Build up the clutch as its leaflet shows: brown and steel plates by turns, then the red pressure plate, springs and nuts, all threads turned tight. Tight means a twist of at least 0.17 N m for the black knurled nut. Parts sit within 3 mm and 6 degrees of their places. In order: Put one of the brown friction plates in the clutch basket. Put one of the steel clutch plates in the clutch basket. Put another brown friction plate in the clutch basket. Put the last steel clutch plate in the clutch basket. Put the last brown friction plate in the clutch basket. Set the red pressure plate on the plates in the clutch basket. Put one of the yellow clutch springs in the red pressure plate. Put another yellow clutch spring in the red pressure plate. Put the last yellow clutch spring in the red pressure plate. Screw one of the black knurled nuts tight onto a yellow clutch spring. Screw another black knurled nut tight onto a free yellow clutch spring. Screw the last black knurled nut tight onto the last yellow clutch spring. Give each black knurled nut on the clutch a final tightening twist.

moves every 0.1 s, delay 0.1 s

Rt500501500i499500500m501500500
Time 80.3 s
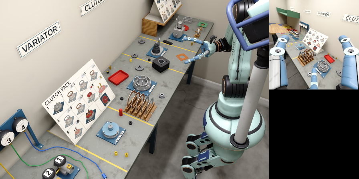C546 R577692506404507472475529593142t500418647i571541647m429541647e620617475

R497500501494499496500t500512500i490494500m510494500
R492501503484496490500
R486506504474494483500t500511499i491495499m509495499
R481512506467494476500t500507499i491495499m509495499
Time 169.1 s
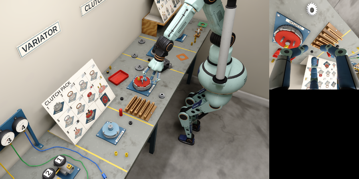C546 R524743503471594484465474410039t500473647i524514646m476514646e597628553

R502503494
hold
hold
hold
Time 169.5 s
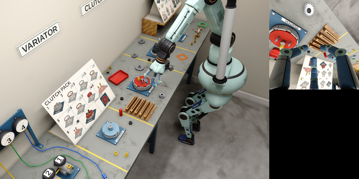C546 R525744501470594483469474409039t500473647i524514646m476514646e597628551

hold
B499503500
B499506500
R500501499 B498510500
B497513500
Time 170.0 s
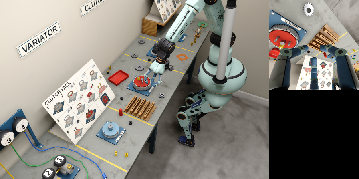C546 R525744500470594483469473409039t500473647i524514646m476514646e597628550

B497516500
B496518500
R500500500 B496521500
B495524500
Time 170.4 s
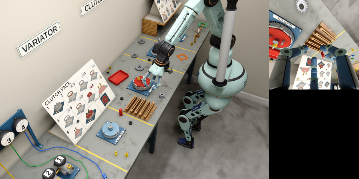C546 R523744494470594483469474409039t500473647i524514646m476514646e595628544

B494527500
B494529500
B494531500
B493533500
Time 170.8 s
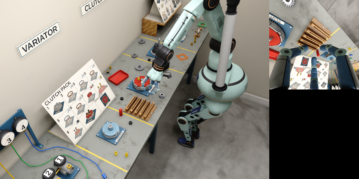C546 R520744483470594483469474409039t500473647i524514646m476514646e592628533

B493535500
B493536499
B492537499
B492539500
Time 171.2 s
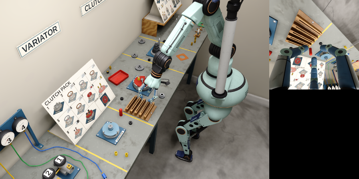C546 R516744468470594483468474409039t500473647i524514646m476514646e588628519

B492539500
B492540500
B491540500
B492539500
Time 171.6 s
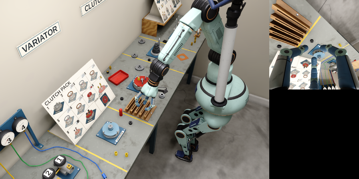C546 R511744452470594483468474409039t500473647i524514646m476514646e583628502

B492538500
B492538500
B492538500
B492537500
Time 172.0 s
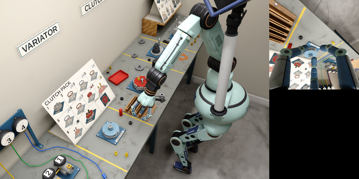C546 R506744435470594483468474409039t500473647i524514646m476514646e578628485

B493536500
B493534500
B493532500
B494530500
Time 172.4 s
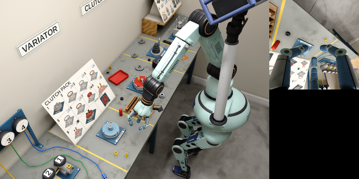C546 R502744421470594483468474409039t500473647i524514646m476514646e574628470

B495528500
B495525499
B495522499
B496519500
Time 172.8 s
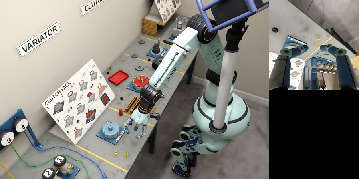C546 R498744408470594483468474409039t500473647i524514646m476514646e570628458

B496517500
B497514500
B498511500
B499507500
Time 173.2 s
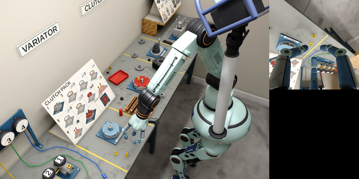C546 R496744400470594483468474409039t500473647i524514646m476514646e568628451

B499504500
hold
hold
hold
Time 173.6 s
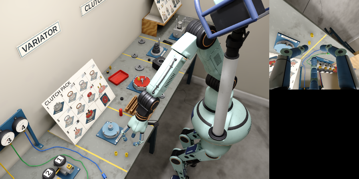C546 R496744398470594483468474409039t500473647i524514646m476514646e567628449

R495502499501500498500
R490506497502500496500
R486517495504500493500
R485528495506500489500
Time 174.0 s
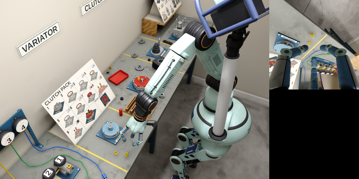C546 R494745398473595485468476409039t500473647i524514646m476514646e565630448

R487537495508500486500
R490541496509500485500
R494538498507500487500
R497530499505500492500
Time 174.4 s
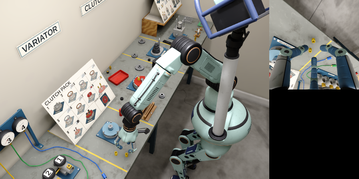C546 R489760396492600496464493407039t500473647i524514646m476514646e551644438

R499521500503500496500
R500512500
R500505500
hold
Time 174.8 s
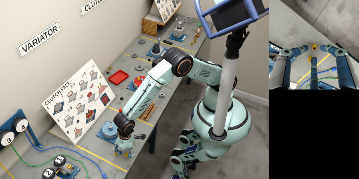C546 R489770396501600500464501407039t500473647i524514646m476514646e545653434

R500500500
hold
hold
R501505500t500505500i496498500m504498500
R502510500
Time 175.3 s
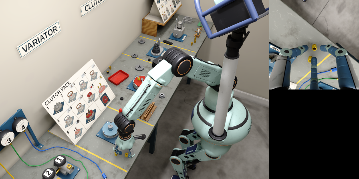C546 R489770396500600500464500407039t500473647i524514646m476514646e545653434

R501511499t500505500i496498500m504498500
R501510500t500505500i496498500m504498500
R500506500t500505500i496498500m504498500
R500503500t500505500i496498500m504497500
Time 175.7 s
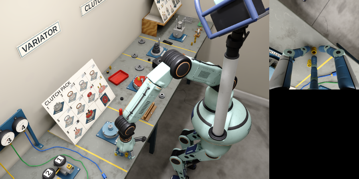C546 R489775396500600500464500407027t500480647i519511646m481511647e544655434

Rt500505500i496497500m504497500
Rt500505500i496497500m504497500
Rt500505500i496497500m504498500
Rt500505500i496498500m505498500
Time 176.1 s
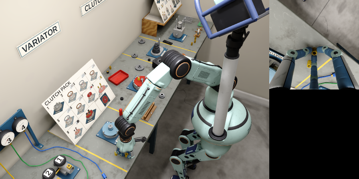C546 R489775396500600500464500407016t500486647i514508647m485508647e543655433

Rt500505500i496498500m505498500
R500499500t500502499i496498498m504498498
R500492500t500505497i491495495m508495495
R500481500499501501500t500509494i487492491m512492491
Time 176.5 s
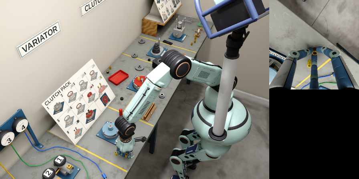C546 R489775396500600500464500407012t500488647i513508647m487508647e543655433

R502464503497503503500i488493493m512493493
R505451507494505506500
R508444515488506511500i489494494
R512443523482507514500m511493494
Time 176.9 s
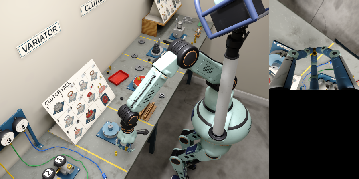C546 R490758398493600493460491409010t500488646i512507646m488507646e550645439

R516447533483508517500
R519454540487509519500
R522465546493509515500
R522473552497509511500
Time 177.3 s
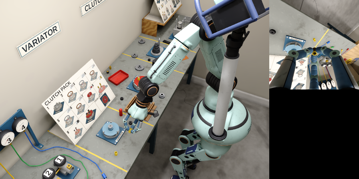C546 R496736412465590474456460420010t500488646i512507646m488507646e573624458

R520483556500509505500
R519492559503509501500
R517500560505509499500
R515506561505510499500
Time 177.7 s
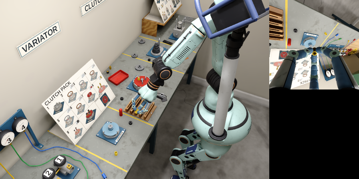C546 R505729437455587480449457426010t500488646i512507646m488507646e593616469

R514511563506510499500
R512515562507510499500
R509518562507510499500
R507519562506509498500
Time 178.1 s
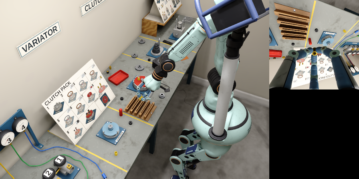C546 R510733460454588492440462430010t500488646i512507646m488507646e600615472

R505520564506509492500
R504520564504509486500
R502521565502508480500
R499520565500507477500
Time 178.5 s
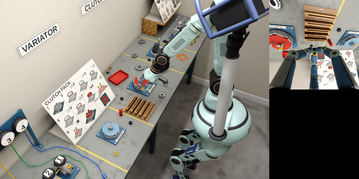C546 R513742490466594504426475437010t500488646i512507646m488507646e593617474

R498519563498507477500
R497517561496506479500
R497514553497505486500
R498511542498504492500
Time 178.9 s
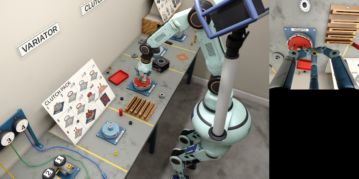C546 R513749516495600501417496445010t500488646i512507646m488507646e574625485

R499511524
R499511508
R499507501
hold
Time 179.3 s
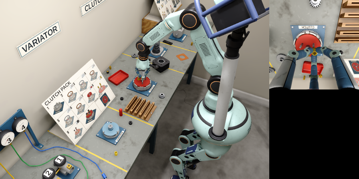C546 R513754524500600499415500447010t500488646i512507646m488507646e568631492

R500501500
hold
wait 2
R500502501500500499500
R501504503500500498500
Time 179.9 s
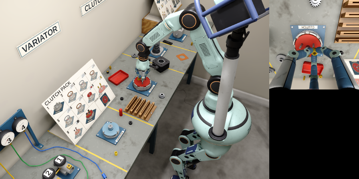C546 R513754524500600500415500447010t500488646i512507646m488507646e567631492

R501506503500500498500
R500507501
R500509499
R500511499
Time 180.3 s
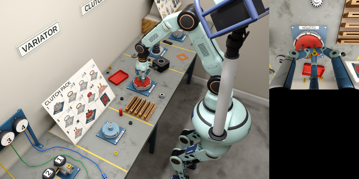C546 R513757525502600500415502447010t500488646i512507646m488507646e565633493

R500512500
R500512500
R500511500
R500509500
